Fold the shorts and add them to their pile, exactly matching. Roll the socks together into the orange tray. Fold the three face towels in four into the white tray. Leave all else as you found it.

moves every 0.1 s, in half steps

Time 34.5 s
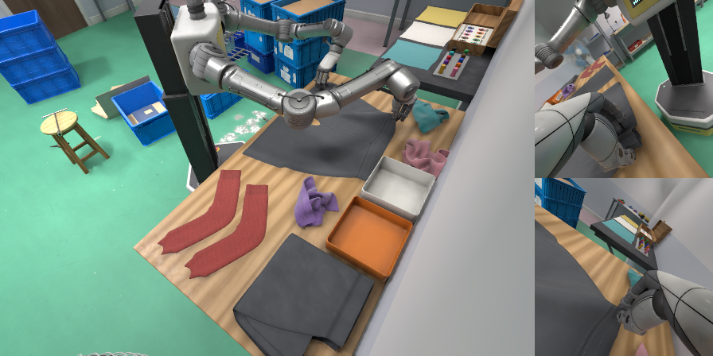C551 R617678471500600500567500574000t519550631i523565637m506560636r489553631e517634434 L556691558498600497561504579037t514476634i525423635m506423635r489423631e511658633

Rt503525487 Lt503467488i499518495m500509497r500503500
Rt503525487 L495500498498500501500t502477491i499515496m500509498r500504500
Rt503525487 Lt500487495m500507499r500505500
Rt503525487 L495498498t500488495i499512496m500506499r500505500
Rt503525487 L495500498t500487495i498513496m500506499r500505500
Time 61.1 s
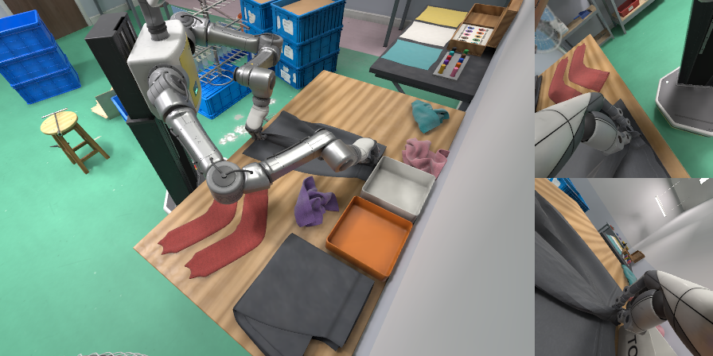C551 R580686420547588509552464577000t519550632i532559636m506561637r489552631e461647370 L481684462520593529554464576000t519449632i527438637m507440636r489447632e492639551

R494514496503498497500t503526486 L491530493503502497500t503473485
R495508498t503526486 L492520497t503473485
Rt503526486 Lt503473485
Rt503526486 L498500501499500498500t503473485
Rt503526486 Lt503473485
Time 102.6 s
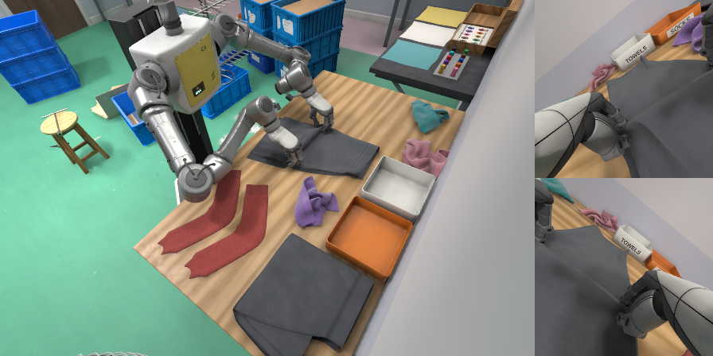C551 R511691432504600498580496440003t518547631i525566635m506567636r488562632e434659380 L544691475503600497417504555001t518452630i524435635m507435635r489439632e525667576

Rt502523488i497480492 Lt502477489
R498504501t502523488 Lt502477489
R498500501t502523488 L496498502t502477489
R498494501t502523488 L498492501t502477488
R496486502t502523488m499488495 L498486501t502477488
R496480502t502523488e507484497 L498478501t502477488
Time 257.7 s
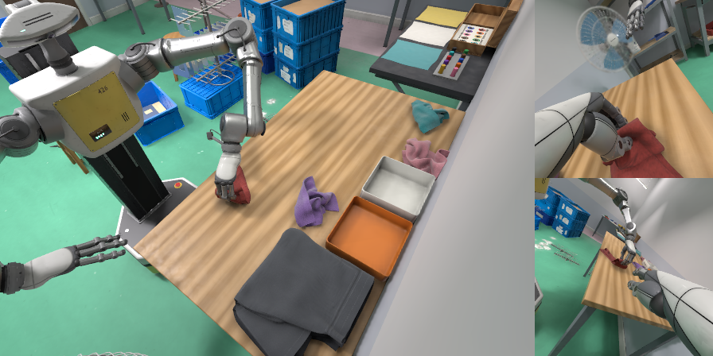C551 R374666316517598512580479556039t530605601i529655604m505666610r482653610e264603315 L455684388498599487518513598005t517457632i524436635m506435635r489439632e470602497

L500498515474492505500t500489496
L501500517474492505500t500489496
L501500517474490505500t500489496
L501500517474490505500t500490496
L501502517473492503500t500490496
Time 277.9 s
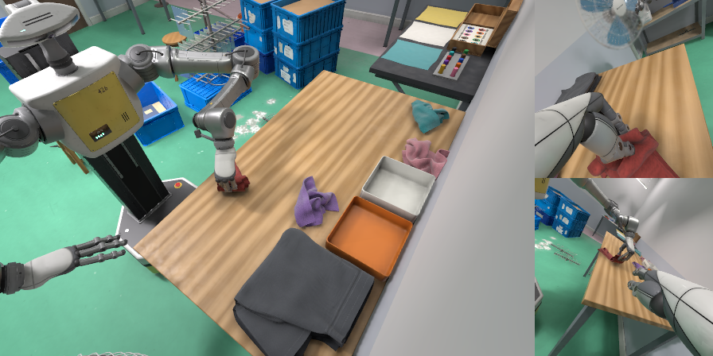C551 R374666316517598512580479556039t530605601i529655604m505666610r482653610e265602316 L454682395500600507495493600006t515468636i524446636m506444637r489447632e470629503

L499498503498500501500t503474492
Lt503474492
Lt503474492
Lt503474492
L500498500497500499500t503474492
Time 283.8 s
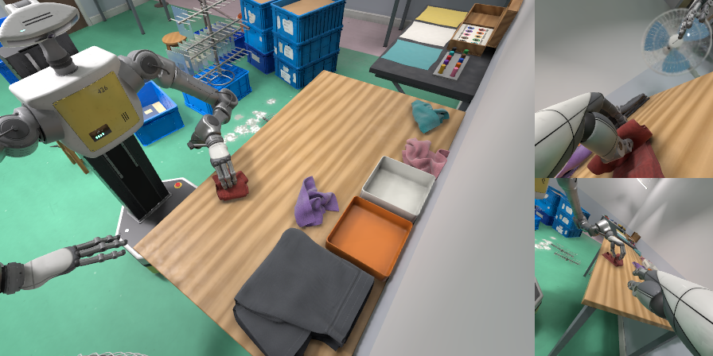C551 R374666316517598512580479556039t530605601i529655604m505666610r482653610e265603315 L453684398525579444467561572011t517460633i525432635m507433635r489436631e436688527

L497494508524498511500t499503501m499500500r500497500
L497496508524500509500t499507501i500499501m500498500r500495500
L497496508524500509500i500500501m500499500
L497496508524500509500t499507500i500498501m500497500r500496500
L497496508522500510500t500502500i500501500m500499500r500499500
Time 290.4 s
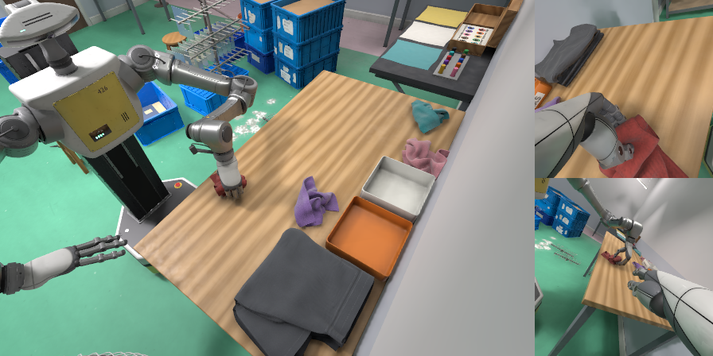C551 R374666316517598512580479556039t530605601i529655604m505666610r482653610e265602316 L454689399486592536465461585024t516468633i524429634m506425634r489429631e465651489

L498500505508500503500t500494499i500504500m500503500
L498500505509500505500t500488497i500507498m500504499r500501500
L499500507511500506500t501488497i500507498m500504499r500502500
L501500506513500505500t500490497i500506498m500504499r500503500
L500500504515500504500t500492498
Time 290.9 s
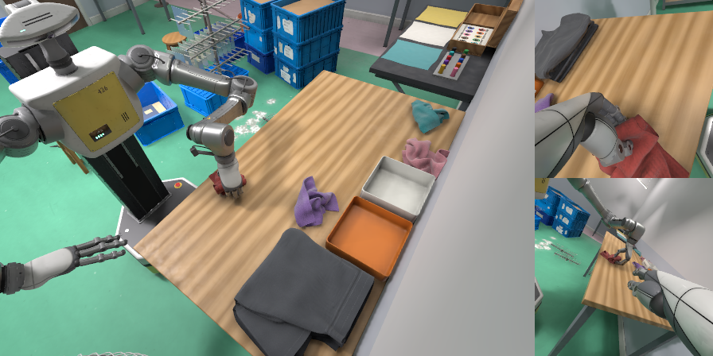C551 R374666316517598512580479556039t530605601i529655604m505666610r482653610e265602316 L453689400482589543466454582015t517462632i525433634m506428634r489431632e466649486

L497502503516500506500t500492498i499506499m500503500r500502500
L497502503514500507500t500491498r500502500e501486478
L498500505513500505500t500491497i499506499m500503500r500502500e505476481
L501498506510500502500t500490497i499507499m500504500r500503500
L500500504507500501500t500489496
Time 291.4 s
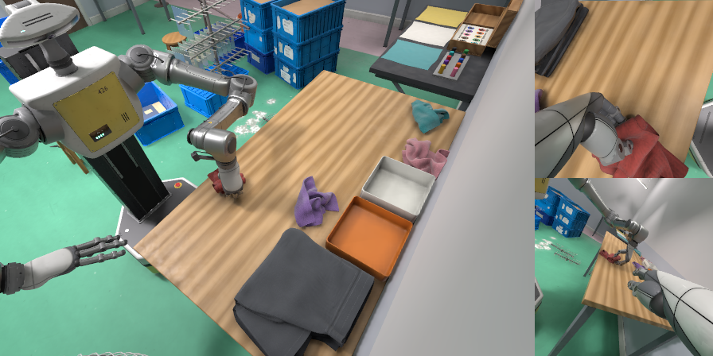C551 R374666316517598512580479556039t530605601i529655604m505666610r482653610e264603316 L453689401478581554469441575013t517462632i524434635m506431634r489433632e466645481

L500500504503500503500t500489497i500508498r500503499
L498500505t501488497m500503499r500503499
Lt501488497m500503499
Lt501487496i499508498m500504499r500503500
Lt501487496
Lt501486495i499509497r500503500
Lt501486496m500504499
Lt501486495
Lt501486496
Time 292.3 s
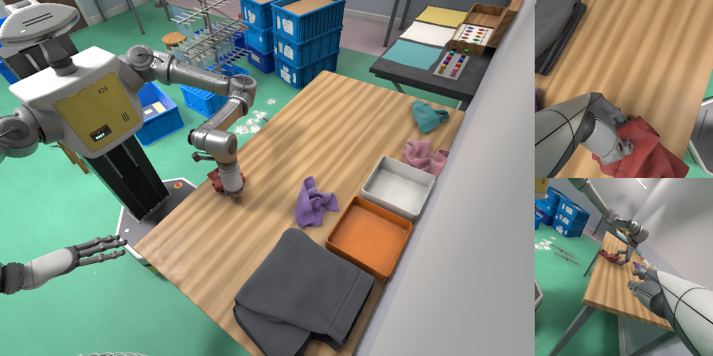C551 R374666316517598512580479556039t530605601i529655604m505666610r482653610e265603316 L453689402477580556469440574011t516462633i524436635m507434635r489437632e466645480

Lt501485495r500503499
Lt501485495
Lt501485495i498509497
Lt501485495
Lt501485495
Lt501485495
Lt501485495
Lt501485495
Lt501485495
Lt501485495
R502496506499504503500 L501492502497500497500t501485495
R506494508497506503500 L502484499492498497500t501485495
R511494510497508503500 L503476497487498495500t501485495
R512494512497508503500 L503472497484498494500t501485495
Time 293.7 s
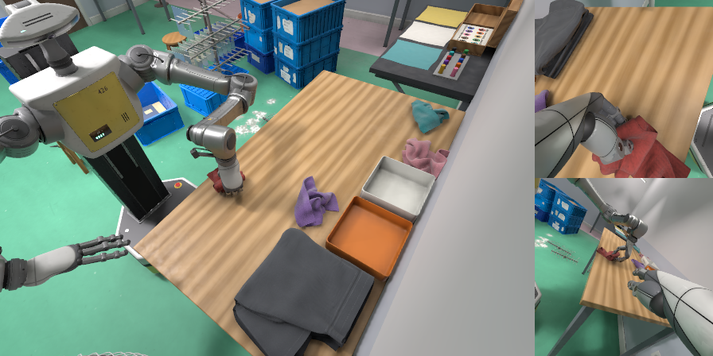C551 R375665317516598510583481553039t530605601i529655604m505666610r482653610e265602315 L453687401478583551467444576011t516462633i524436635m507434635r489437632e467644482

R514494513496510506500 L504466494482498493500t501485495
R514492513496510506500 L504464494482498493500t501485495
R514492513497510503500 L506462493481498491500t501486495
R515490515498512501500 L505462491479496492500t501486495
R517490514498512501500 L508458488479494492500t501486495
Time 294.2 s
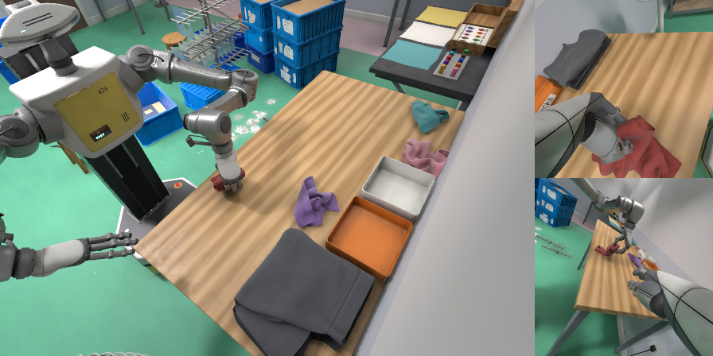C551 R379664319512599507588486545039t530605601i529655604m505666610r482653610e266602315 L455678398484592536462461584011t517462633i524435635m507434635r489437632e468642486

R517490514500512500500 L509454485481494491500t501486495
R518492516501514497500 L510450478481494491500t501486495
R519490518500514496500 L510446474478492490500t501486495
R519488518500514496500 L511444471478490490500t501486495
R519486520500516496500 L513444468477488488500t501486495
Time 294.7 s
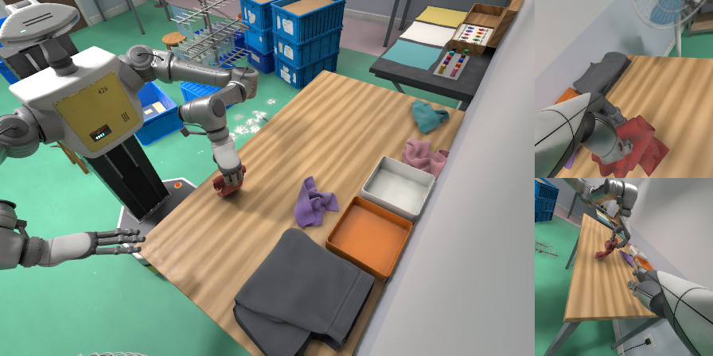C551 R384661323515599506593484533039t530605601i529655604m505666610r482653610e267602314 L458664390491598516452482586011t517461633i524435635m507434635r489437632e468639486

R521488519501516497500 L514448466479488487500t501486496
R521490519501514497500 L512456467480490489500t501486496
R523488518499514498500 L513464464482490488500t501486496
R525488518499516498500 L512468462482490488500t501486495m500504498
R529486516499518498500 L512472458481488486500t501486495
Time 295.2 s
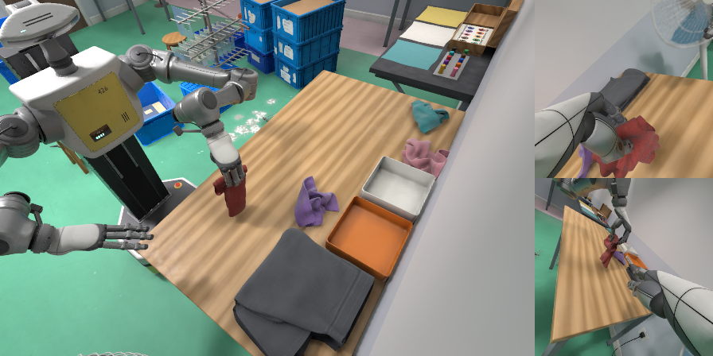C551 R390659327517599504596483521039t530605601i529655604m505666610r482653610e270604313 L462655380500600500444500583011t517461633i524435635m507434635r489437632e468637481

R529488518500518500500 L513474455481488486500t501486495
R529488516500516500500 L511476456482490488500t501486496
R528490514499514498500 L510478458484490487500t501486496
R523490514499512498500 L509482466486492488500t501486495
R518492512499510498500 L506486473490492491500t501486495i499511497m499505499r500503499
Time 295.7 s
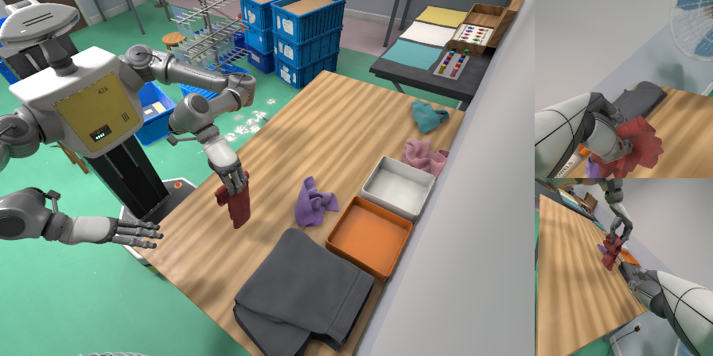C551 R398656330517598501598483506039t530605601i529655604m505666610r482653610e277609310 L466649367512598486437518576010t517461633i524435635m507434635r489437632e466638473

R510494509 L503492488494496496500t501486495
R503496503500502500500 L501496497t501486495
R499496503 L502498504497500499500t501485495m500505498
Lt501485495
Lt501485495
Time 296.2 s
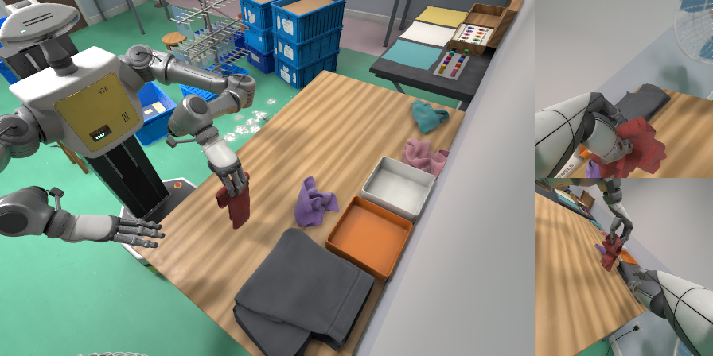C551 R399656331517598501598483504039t530605601i529655604m505666610r482653610e278610309 L466648366514598484436521574010t517461633i525435636m506434635r489438632e466639472

L499498503t501485495
Lt501485495
Lt501485495
Rr500501498 Lt501485495
Rt498492508i500496505m500498502 Lt501485495
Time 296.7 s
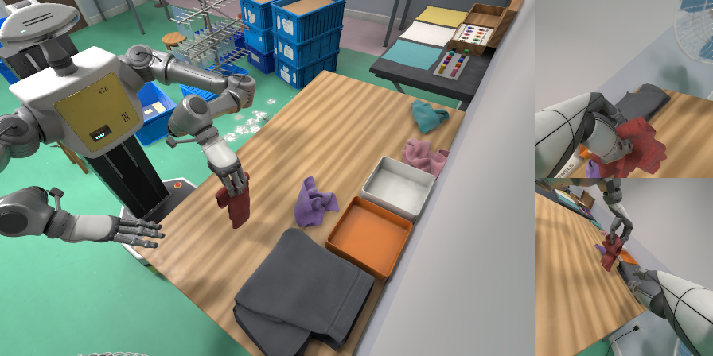C551 R398656331517598501598482504040t530604601i529654605m505666610r482652611e278610309 L466649365514598484436521574010t517461633i525435636m506434635r489438632e466639472

Rt492464527i499489513m500487512 Lt501485495
Rt485427535i497473523m501472519r503488508 Lt501485495
Rt482405523i497464524m501459520r506472517 Lt501485495
Rt487421506m501466512r506467516 Lt501485495
Ri499485506m501477506 Lt501485495
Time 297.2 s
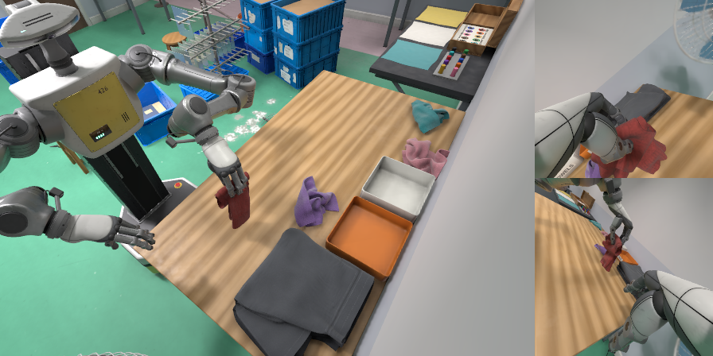C551 R398656330517598501598482504099t510501636i525613635m506620634r488620629e278610309 L466649365514598484436521574010t517461633i525435636m506434635r489438632e466639472

Rt497481496r501488504 Lt501485495
Rm500495501 Lt501485495
Ri500504499 Lt501485495
Lt501485495
Lt501485495 B504504500
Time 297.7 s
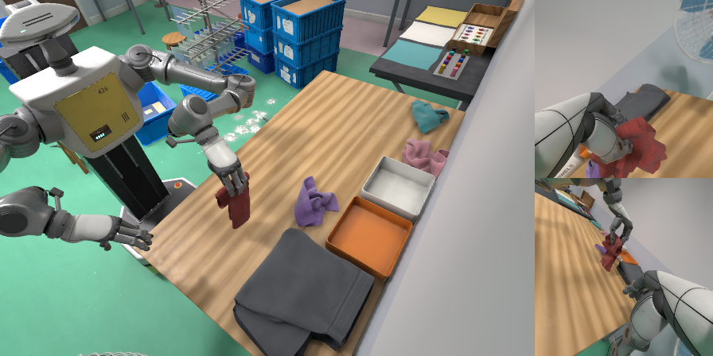C551 R399656330518598501598482504104t509490633i525612635m506613635r488613632e278610309 L466649365514598484436521574010t517461633i525435636m506434635r489438632e466639472

Lt501485495 B511513500
Lt501485495 B520524500
Lt501485495 B528533501
Lt501485495 B536540502
Lt501485495 B540545501
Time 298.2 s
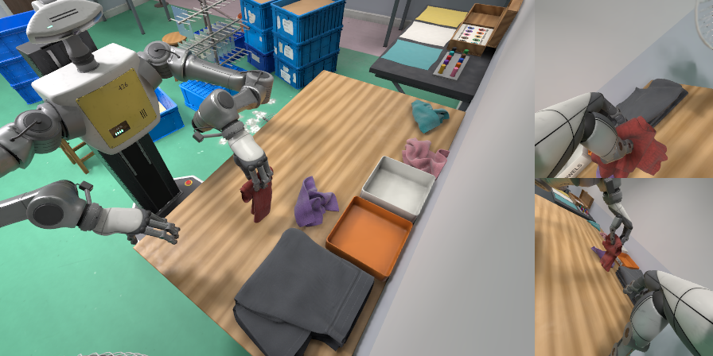C551 R419656335518598501598482505104t509490633i525612635m506613635r488613632e296611313 L487649371514598484436521574010t517461633i525435636m506434635r489438632e483639477

Lt501485495 B543549501
Lt501485495 B543550501
Lt501485495 B542548501
Lt501485495 B538544501
Lt501485495 B533538501
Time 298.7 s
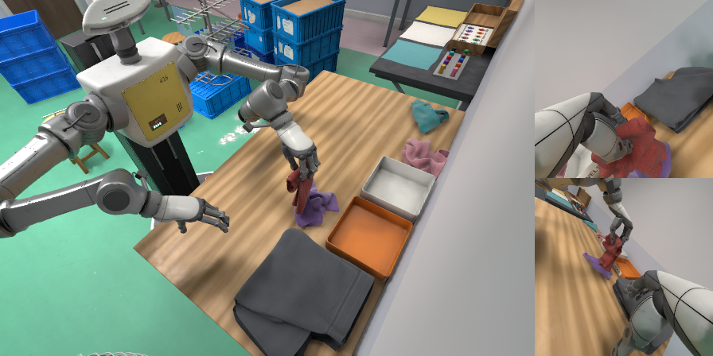C551 R451656343517598501598483505104t509490633i525612635m506613635r488613632e327610320 L519649378514598484436521574010t517461633i525435636m506434635r489438632e514639484

Lt501485495 B526530501
Lt501485495 B518520501
Lt501485495 B509510501
Lt501485495
Lt501485495
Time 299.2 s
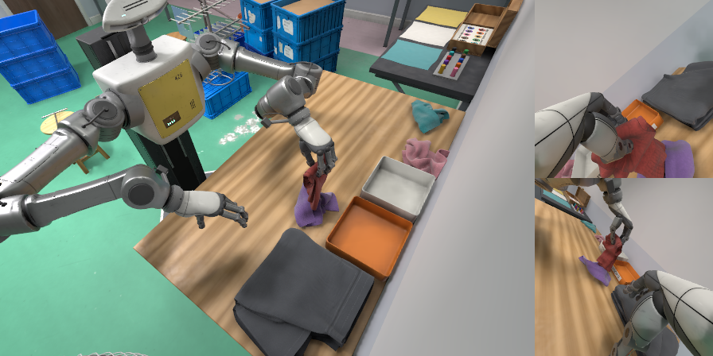C551 R460656345517598501598483505104t509490633i525612635m506613635r488613632e340610323 L528648381514598484436521574010t517461633i525435636m506434635r489438632e527639487

Lt501485495
Lt501485495
Lt501485495
Lt501485495
Lt501485495
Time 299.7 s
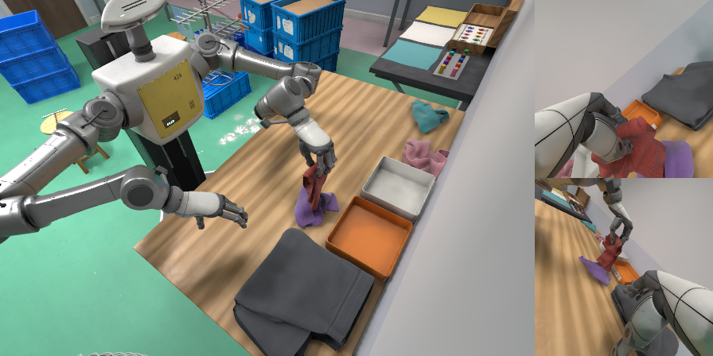C551 R460656345517598501598483505104t509490633i525612635m506613635r488613632e340610323 L528649381514598484436521574010t517461633i525435636m506434635r489438632e526639487

Lt501485495
Lt501485495
Lt501485495
L503498501t501485495
L513494490t501485495
L524488481497500499500t501485495
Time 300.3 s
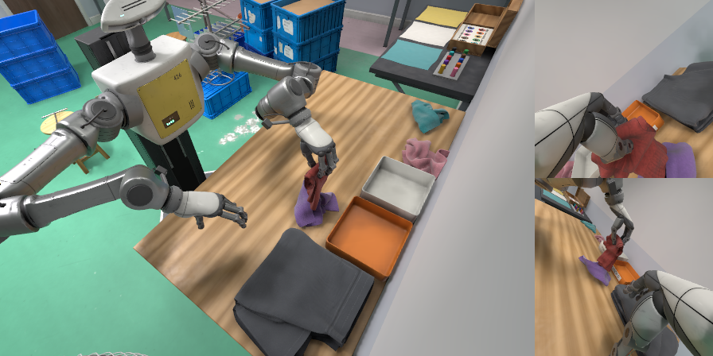C551 R460656345517598501598482505104t509490633i525612635m506613635r488613632e340610323 L529648379514598484436521574010t517461633i525435636m506434635r489438632e526638486

L535486470497500497500t501485495
L541484465497500497500t501485495
L546484460497498497500t501485495
L548484460497498497500t501485495
L546488460494500496500t501485495
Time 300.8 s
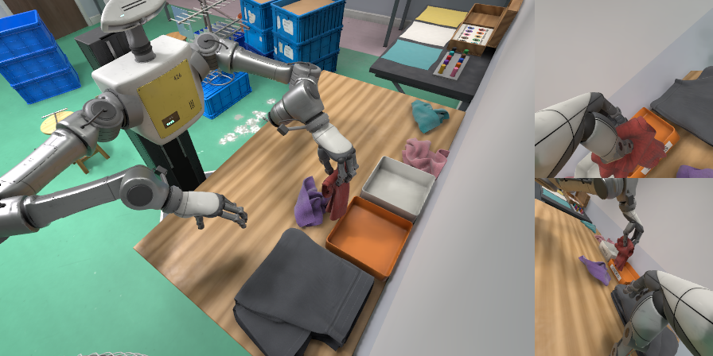C551 R460656345517598501598483505104t509490633i525612635m506613635r488613632e340610323 L541645369516597482436523573010t517461633i525435636m506434635r489438632e525635480

L542492462494500496500t501485495
L543498464496498495500t501485495
L542502462496498495500t501485495e488492468
L541510463494498496500t501485495e488496468
L538512466493498494500t501485495
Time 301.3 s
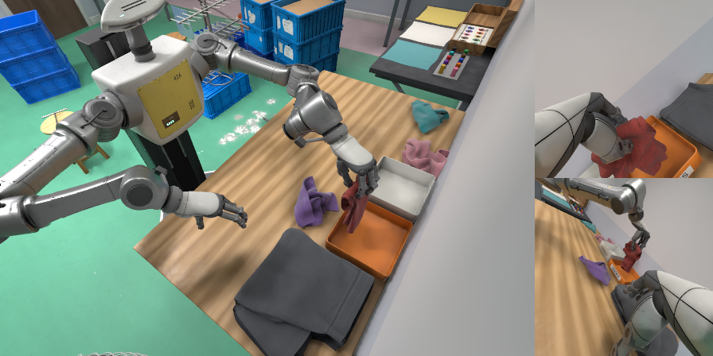C551 R460656345517598501598483505104t509490633i525612635m506613635r488613632e340610323 L552646358518596479435528571010t517461633i525435636m506434635r489438632e522633472

L532516473t501485495
L524520479496498495500t501485495
L514526487494500496500t501485495
L511534495494500496500t501485495
L508542499494500496500t501485495
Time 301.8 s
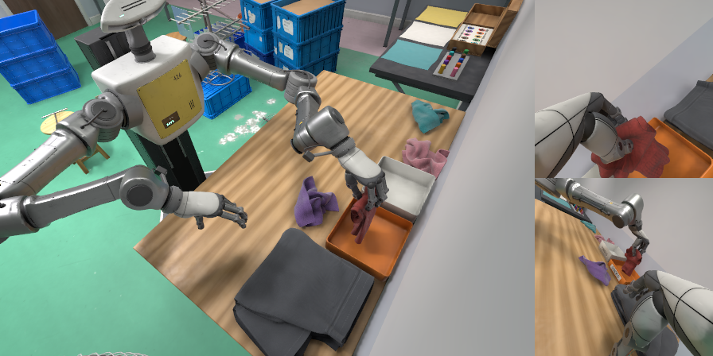C551 R460656345517598501598482505104t509490633i525612635m506613635r488613632e340610323 L558652354521595477436532570010t517461633i525435636m506434635r489438632e520636469

L504548498496500495500t501485495
L504548498496500495500t501485495
L507542497496500495500t501485495
L511536495494500496500t501485495
L513530494t501485495
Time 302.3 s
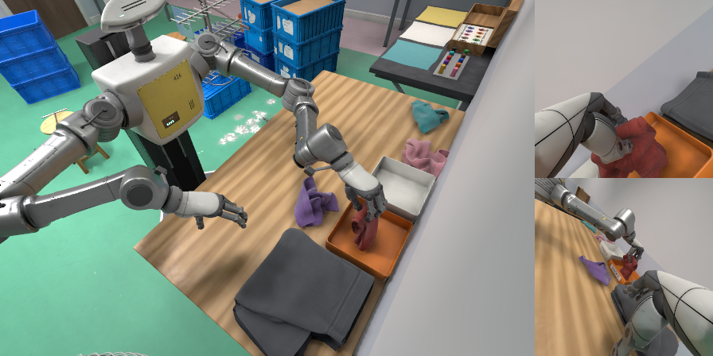C551 R460656345517598501598482505104t509490633i525612635m506613635r488613632e340610323 L560665352525593473437537569010t517461633i525435636m506434635r489438632e518645469

L516526491494500496500t501485495
L519524489t501485495e490508487
L521524489496500495500t501485495e489508485
L520520487493500494500t501485495e489508481
L519522488493500494500t501485495e486514482
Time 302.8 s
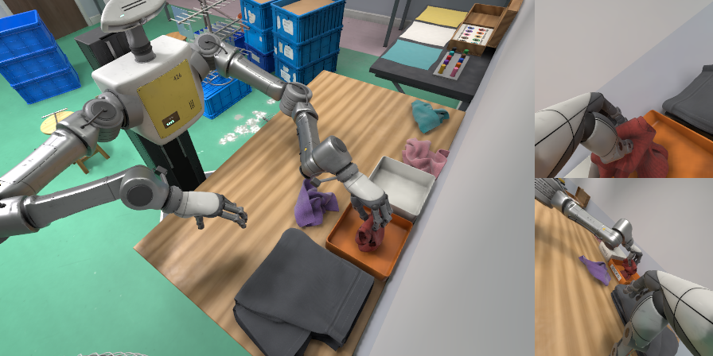C551 R460656345517598501598483505104t509490633i525612635m506613635r488613632e340610323 L565671348528591470438541567010t517461633i525435636m506434635r489438632e516648467

L519518489493500494500t501485495
L518518492493500494500t501485495
L518516490493500494500t501485495
L518514490493500494500t501485495
L516514491493500494500t501485495
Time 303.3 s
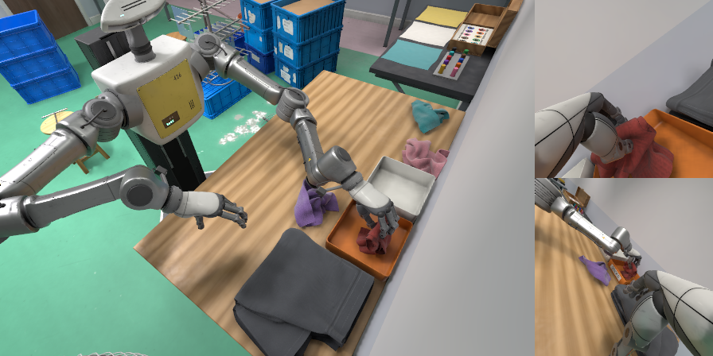C551 R460656345517598501598483505104t509490633i525612635m506613635r488613632e340610323 L570675345532588465441547565010t517461633i525435636m506434635r489438632e513651464

L512514493493500494500t501485495
L511512495492500492500t501485495
L508512499492500492500t501485495
L503512501493500494500t501485495
L498510505493498494500t501485495
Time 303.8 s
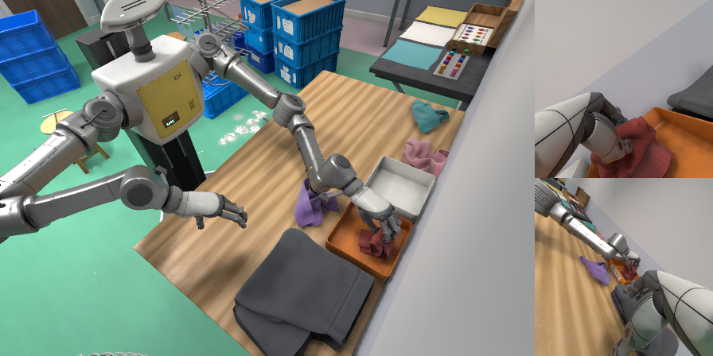C551 R460656345517598501598482505104t509490633i525612635m506613635r488613632e340610323 L573680343537584460444555562010t517461633i525435636m506434635r489438632e510655462

L491508508493500494500t501485495
L482510514493500494500t501485495
L479508518494500496500t501485495
L478510520494500496500t501485495
L478506520494500496500t501485495
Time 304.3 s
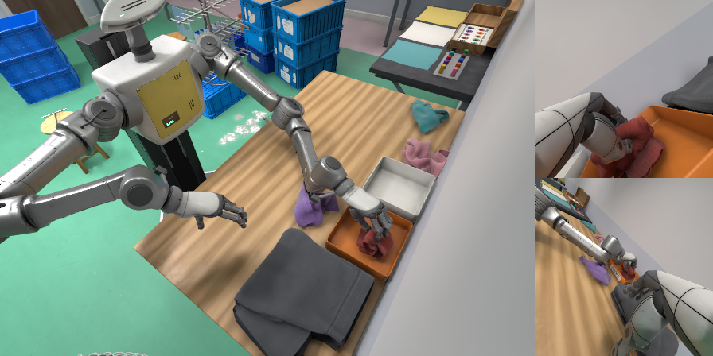C551 R460656345517598501598482505104t509490633i525612635m506613635r488613632e340610323 L569682346541580456446560559010t517461633i525435636m506434635r489438632e509663467

L481504517t501485495
L486502513497500497500t501485495
Lt501485495
Lt501485495
Lt501485495
Lt501485495
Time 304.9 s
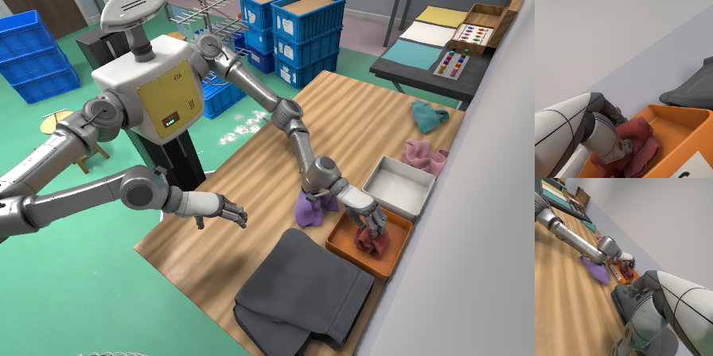C551 R460656345517598501598482505104t509490633i525612635m506613635r488613632e340610323 L567683348542578454447562558010t517461633i525435636m506434635r489438632e508667470

Lt501485495
Lt501485495
Lt501485495
L494498507t501485495
L490498511t501485495e507498506
L488500514t501485495e507500510
L490498513t501485495r500503499e504502509
L491500510t501488496i499509497m500504498r500501500e500504504
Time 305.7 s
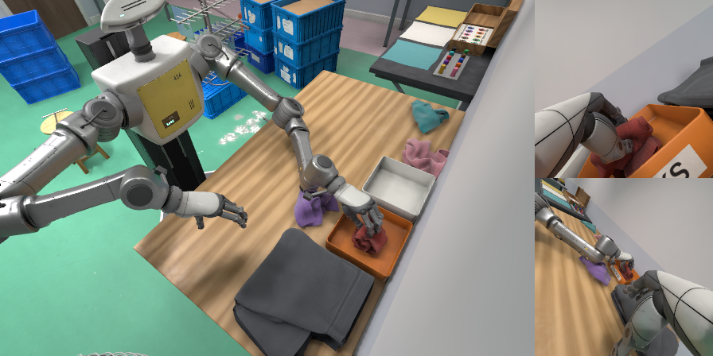C551 R460656345517598501598482505104t509490633i525612635m506613635r488613632e340610323 L564683349542578454447562558010t517461633i525435636m506434635r489438632e509667473

Lt500497499i499503498m500500499r500497500e497502499
Lt499505501i500497500m500497500r500493499
Lt499507501i500495500m500496500r500493499
L500498504t499506501i500496500m500497500r500494499
Lt499504500i500497500r500498500
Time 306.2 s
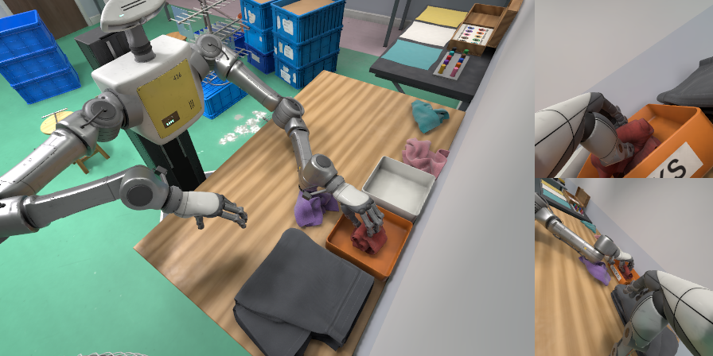C551 R460656345517598501598482505104t509490633i525612635m506613635r488613632e340610323 L564683350542578454447562558022t515469635i525430636m506430635r489430631e509668473

Li500499500
Lt500500499
Lt500499500i500501500
Lm500501500
Lt500499500
Lt500499500
L499496503503500503500
L497496503509500507500
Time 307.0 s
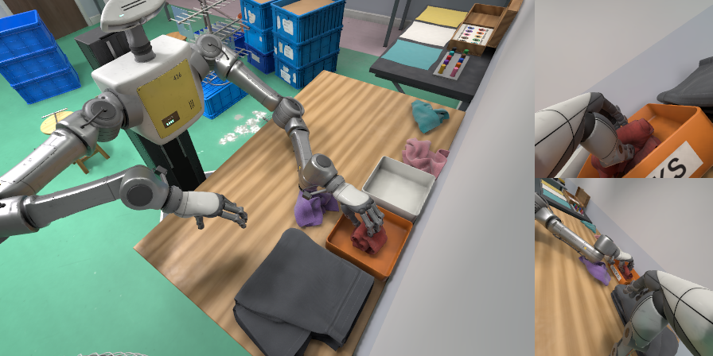C551 R460656345517598501598482505104t509490633i525612635m506613635r488613632e340610323 L564683350541579455446561558023t515469634i525430636m506430635r489429631e510667473

L498494505514500512500
L496492506515500515500t500499500i500501500m500501500r500501500
L495494509518500516500
L495494509518500516500m500499500r500499500
L494496507517500514500m500499500r500499500
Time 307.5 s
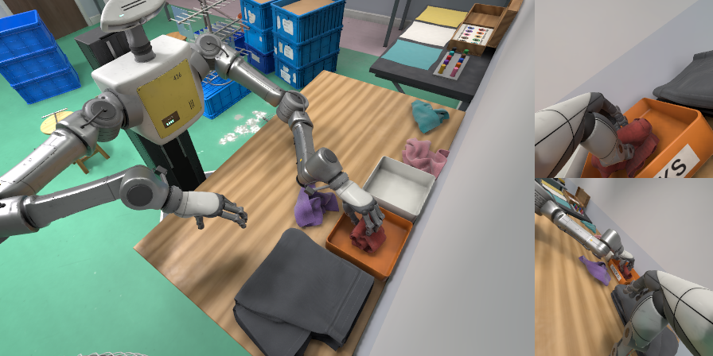C551 R460656345517598501598482505104t509490633i525612635m506613635r488613632e340610323 L563683351531589467440545566022t515469635i525430636m506430636r489430631e514659472

L494496507514500513500m500500499r500500501
L495494509512500512500t500501500i500499500m500499500r500499500
L495496509511500510500t500500499i500500499m500501500r500501500
L497496508511500510500t500502499i500498499m500499500r500498500
L496496506514500512500t500500499i500499500r500499500
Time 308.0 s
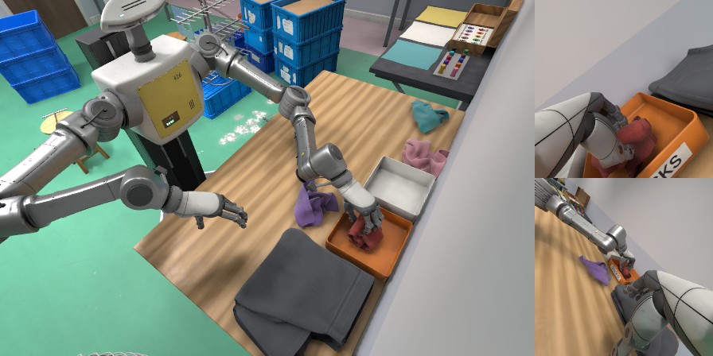C551 R460656345517598501598482505104t509490633i525612635m506613635r488613632e340610323 L561683353521595477436531570024t515470634i525430635m506430635r489429632e515653469

L496496506518500516500t500502500i500497500m500497500r500497500
L495494504522500521500
L498494505524500520500t499503500i500497500m500497500r500497500
L497494503521500517500t500502500i500499500m500499500r500499500
L497492503514500512500t500503500i500497500m500498500r500497500
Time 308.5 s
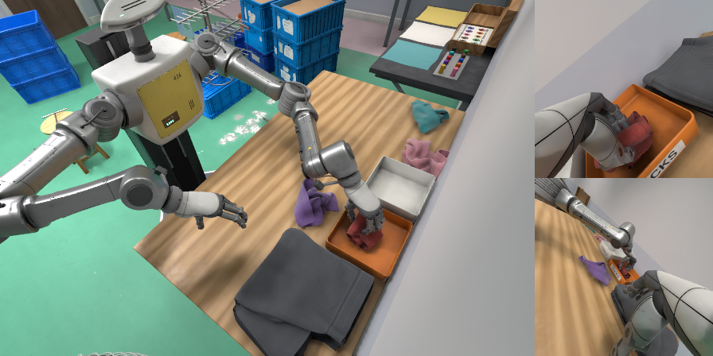C551 R460656345517598501598483505104t509490633i525612635m506613635r488613632e340610323 L560683354505600494433507574031t515473634i525426635m507426635r489425632e514643461

L500486504t500501500i500499500r500499500
L500480504t499503500i500497500m500497500r500497500
L497474503497500499500t500501500i500499500m500499500r500499500
L495470504497500497500t499503500i500497500m500497500r500497500e507486506
L496468506497500497500t500501500i500499500m500499500r500499500
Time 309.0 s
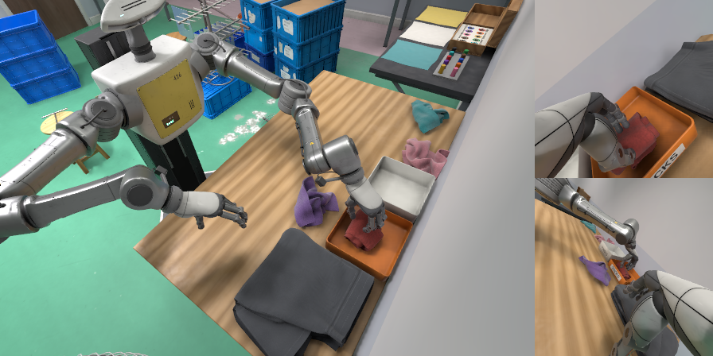C551 R460656345517598501598482505104t509490633i525612635m506613635r488613632e340610323 L559678354504600496433505574036t514476634i525423635m507423635r488422632e515639461

L496464511496500495500t499503500i500497500m500497500r500497500
L492460512496500495500t500501500i500499500m500499500r500499500
L488458514496500495500t499504500i500497500m500497500r500497500
L488460514497500497500t500501500i500499500m500499500r500499500
L486464519498498501500t499503500i500497500m500497500r500497500
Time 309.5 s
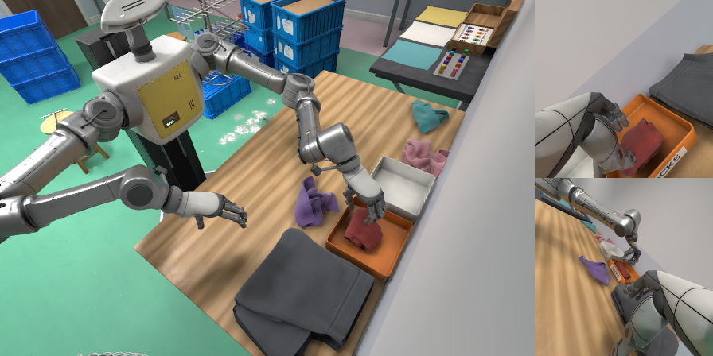C551 R460656345517598501598482505104t509490633i525612635m506613635r488613632e340610323 L558669357508599493433511573043t514479634i525419635m507419635r488419632e518637465

L487466525t500501500i500499500m500499500r500499500
L485468531502496504500t499503500i500497500m500497500r500497500
L484470538504496505500t500501500i500499500m500499500r500499500
L481472541506494504500t499503500i500497500m500497500r500497500
L481474541506494504500t500501500i500499500m500499500r500499500
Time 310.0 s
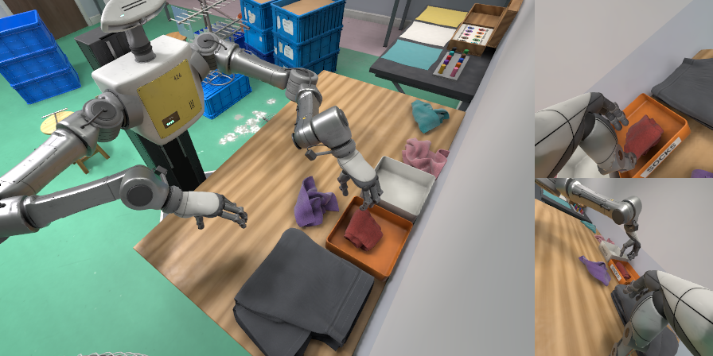C551 R460656345517598501598482505104t509490633i525612635m506613635r488613632e340610323 L553661364506600494430508571049t513482634i525417635m507416635r488416632e522635471

L485478535504494505500t499503500i500497500m500497500r500497500
L489482529504496505500
L493488520
L496494511
L497498503501500502500
